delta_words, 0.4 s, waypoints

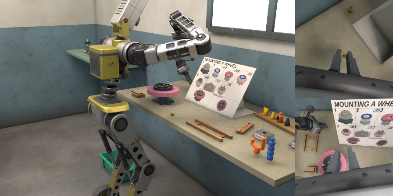R 229 273 1828, 35 87 36, 73 0 -69, 20. L 296 541 2081, 48 87 -15, -30 0 -95, 15. Base. Camera 619, 0 30 95, 100 0 0

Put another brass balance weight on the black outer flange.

R right 0 L left 43 up 70 near 64 cw 13 close 15
